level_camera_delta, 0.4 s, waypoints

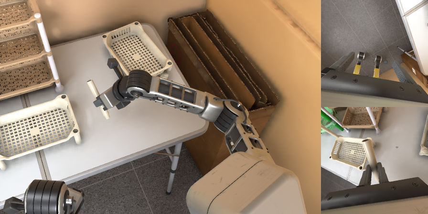R -137 907 629, -58 78 23, 60 22 77, 18. L -159 792 200, 0 100 0, 36 0 93, 110. Camera 1072, 5 83 56, 100 -6 0

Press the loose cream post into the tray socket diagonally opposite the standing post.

R440494460529475531482 L500500500
